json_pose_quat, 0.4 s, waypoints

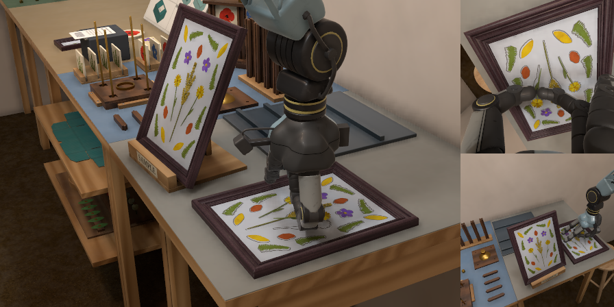R 646 -228 24, 1 5 -100, 25 97 5, 1, tips 0 -14 157, 30 117 164, 0 10 160, -30 118 163. Camera 252 -1013 560, 30 85 -44, 93 -36 -4
{"arm": {"position": [0.646, -0.228, 0.024], "rotation": [0.001, 0.128, 0.992, 0.024], "gripper": 0.001, "thumb": [0.000, -0.014, 0.157], "index": [0.030, 0.117, 0.164], "middle": [0.000, 0.010, 0.160], "ring": [-0.030, 0.118, 0.163]}}

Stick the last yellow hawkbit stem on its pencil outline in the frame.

{"arm": {"position": [0.645, -0.230, 0.012], "rotation": [0.000, 0.115, 0.993, 0.024], "gripper": 0.000, "thumb": [0.000, -0.014, 0.158], "index": [0.030, 0.120, 0.161], "middle": [0.000, 0.009, 0.160], "ring": [-0.030, 0.117, 0.162]}}
